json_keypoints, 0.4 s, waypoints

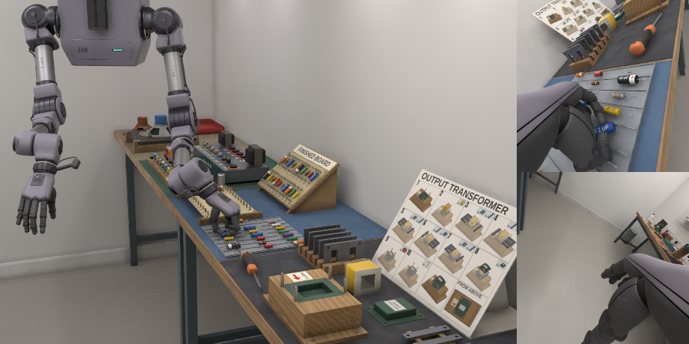R 621 -38 901, 0 -1 -100, 100 0 0, 96, tips 15 -12 123, 26 105 124, 5 106 125, -16 106 122, -40 102 103. L 473 461 809, 3 4 -100, -33 -94 -4, 1, tips 16 -34 107, 22 -57 109, 5 -43 71, -11 -40 63, -27 -38 56. Base. Camera 2275 601 1516, -96 -2 -27, -3 100 1
{"right": {"points": [620.5, -36.8, 1020.8, 562.7, -38.2, 900.7, 678.7, -38.2, 901.0], "thumb": [15.0, -12.0, 123.1], "index": [25.9, 105.4, 124.4], "middle": [5.0, 106.3, 125.3], "ring": [-16.1, 106.2, 121.7], "little": [-39.7, 102.0, 103.2]}, "left": {"points": [469.3, 456.8, 928.4, 469.1, 451.1, 808.1, 476.0, 471.0, 809.0], "thumb": [15.7, -33.8, 107.3], "index": [21.8, -56.7, 108.8], "middle": [5.0, -43.1, 71.2], "ring": [-11.4, -40.4, 62.7], "little": [-27.2, -38.0, 56.3]}, "base": [0.0, 0.0, 0.000]}

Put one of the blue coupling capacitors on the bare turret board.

{"left": {"points": [468.9, 457.2, 949.3, 468.9, 452.0, 829.0, 475.4, 470.9, 829.8], "thumb": [15.7, -39.8, 105.4], "index": [21.8, -50.8, 105.7], "middle": [5.0, -43.1, 66.1], "ring": [-11.4, -40.5, 58.7], "little": [-27.2, -39.0, 53.1]}, "base": [0.0, 0.3, 0.000]}
